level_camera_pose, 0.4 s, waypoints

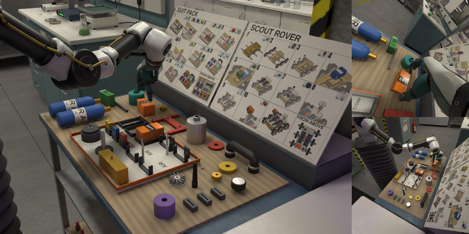R -107 469 1235, 0 100 0, -37 0 93, 87, tips 15 -5 125, 24 98 126, 6 98 126, -10 40 66, -21 39 60. Base. Camera 535, 0 42 91, 100 0 0
R473617559500600500463500593087t500500500i500500500m500500500r500500500l500500500 B500500500

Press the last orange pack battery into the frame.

R473620559500600501462500593087m500499500
